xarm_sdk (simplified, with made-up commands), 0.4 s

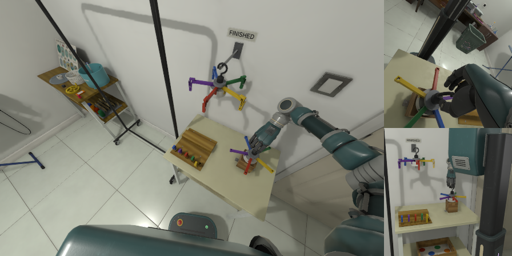R 474 -288 218, -1 1 -100, -76 65 2, 29, tips 15 26 124, 21 70 125, 4 70 125, -13 68 122, -28 70 109. Base. Camera 128 5 787, 60 8 -80, 13 -99 0
arm.set_servo_cartesian([474.3, -288.5, 217.6, 179.1, 0.1, -130.5])
arm.set_gripper_position(258)
arm.move_thumb(15.1, 25.6, 124.0)
arm.move_index(20.7, 69.8, 125.2)
arm.move_middle(4.4, 69.8, 125.4)
arm.move_ring(-12.9, 68.2, 121.6)
arm.move_little(-27.9, 70.2, 109.2)
base.move(0.0, 0.0, 0.0)

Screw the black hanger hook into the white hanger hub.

arm.set_servo_cartesian([471.2, -287.7, 217.3, 179.7, -0.9, -170.7])
arm.set_gripper_position(122)
arm.move_thumb(15.3, 32.9, 122.6)
arm.move_index(21.0, 63.7, 124.5)
arm.move_middle(4.4, 65.4, 124.4)
arm.move_ring(-12.9, 67.0, 121.6)
arm.move_little(-28.0, 69.5, 109.2)
base.move(-0.1, -0.1, 0.0)
